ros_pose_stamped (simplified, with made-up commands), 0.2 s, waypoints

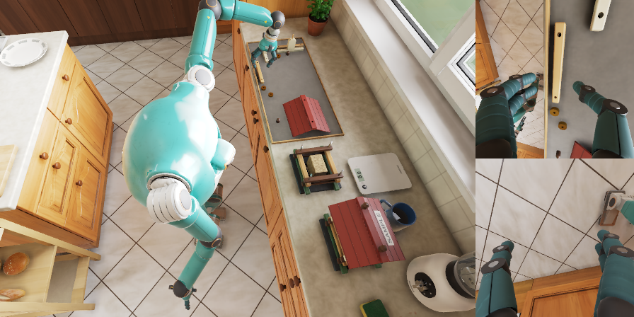R 2 -435 414, 1 0 -100, 0 100 0, 126, tips 0 -75 146, 12 74 147, -12 74 147. L 289 605 971, -20 -5 -98, 95 21 -21, 57, tips 0 38 146, 12 -37 146, -12 -37 147. Base. Camera 249 -485 1866, -4 50 -86, 100 8 0
right_pose: {position: {x: 0.0024, y: -0.4354, z: 0.4139}, orientation: {x: 0.002, y: 1.000, z: 0.002, w: 0.003}}
right_gripper: {position: 0.1261}
right_thumb: {thumb_x: 0.0000, thumb_y: -0.0749, thumb_z: 0.1456}
right_index: {index_x: 0.0115, index_y: 0.0737, index_z: 0.1467}
right_middle: {middle_x: -0.0115, middle_y: 0.0737, middle_z: 0.1467}
left_pose: {position: {x: 0.2886, y: 0.6045, z: 0.9712}, orientation: {x: -0.621, y: -0.776, z: 0.084, w: 0.064}}
left_gripper: {position: 0.0574}
left_thumb: {thumb_x: 0.0000, thumb_y: 0.0376, thumb_z: 0.1456}
left_index: {index_x: 0.0115, index_y: -0.0373, index_z: 0.1463}
left_middle: {middle_x: -0.0115, middle_y: -0.0365, middle_z: 0.1468}
base: {forward: 0.0000, left: 0.0000, turn_left: 0.000}

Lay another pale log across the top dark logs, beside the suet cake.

right_pose: {position: {x: 0.0025, y: -0.4355, z: 0.4138}, orientation: {x: 0.000, y: 1.000, z: 0.000, w: 0.000}}
right_index: {index_x: 0.0115, index_y: 0.0736, index_z: 0.1468}
right_middle: {middle_x: -0.0115, middle_y: 0.0736, middle_z: 0.1468}
left_pose: {position: {x: 0.2828, y: 0.6108, z: 0.9668}, orientation: {x: -0.621, y: -0.777, z: 0.083, w: 0.064}}
left_gripper: {position: 0.0573}
left_thumb: {thumb_x: 0.0000, thumb_y: 0.0369, thumb_z: 0.1457}
left_index: {index_x: 0.0115, index_y: -0.0374, index_z: 0.1463}
left_middle: {middle_x: -0.0115, middle_y: -0.0369, middle_z: 0.1468}
base: {forward: 0.0004, left: 0.0005, turn_left: 0.000}
